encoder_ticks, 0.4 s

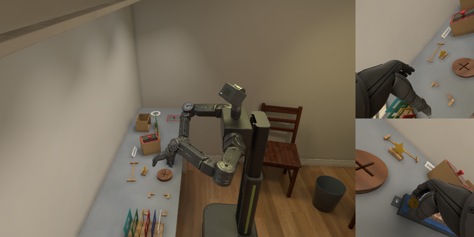R joints 83 22 -111 110 39 -80 111, 486 -33 895, 0 1 -100, 98 -18 -1, 20, tips 11 23 104, 20 55 105, 5 57 105, -8 36 47, -18 35 43. L joints -48 105 60 121 83 -63 36, 482 290 1128, 0 0 -100, -98 20 0, 81, tips 13 10 103, 18 -89 104, 3 -90 105, -11 -90 102, -24 -88 86. Torso joints 762. Base. Camera 278 1374 2079, 9 -86 -50, -100 -9 -2
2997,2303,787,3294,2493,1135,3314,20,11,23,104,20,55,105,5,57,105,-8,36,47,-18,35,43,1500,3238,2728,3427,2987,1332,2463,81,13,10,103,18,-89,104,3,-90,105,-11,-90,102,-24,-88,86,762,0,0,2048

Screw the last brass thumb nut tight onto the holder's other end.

3103,2202,671,3248,2635,1124,3524,4,15,41,99,18,46,102,4,45,101,-8,35,47,-18,35,43,1501,3238,2728,3429,2987,1331,2465,81,13,10,103,18,-89,104,3,-90,105,-11,-90,102,-24,-88,86,762,0,0,2048
